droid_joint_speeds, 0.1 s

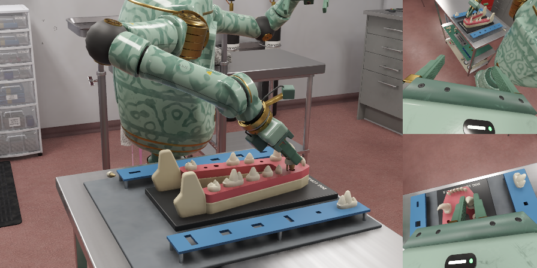R joints 86 122 -95 113 -64 48 -70, 333 -535 99, 62 30 -73, 43 -90 -1, 18. L joints 77 38 -27 102 -99 118 -77, 433 133 342, -18 -82 -54, -96 26 -8, 110. Torso joints 289. Base. Camera 184 -1660 531, -4 95 -32, 100 4 1

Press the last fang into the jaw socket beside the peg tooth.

[0.03, -0.06, -0.11, -0.06, 0.03, -0.08, -0.04, 1.00, 0.00, 0.00, 0.00, 0.00, 0.00, 0.00, 0.00, 0.00, 0.000, 0.000, 0.000, 0.00]
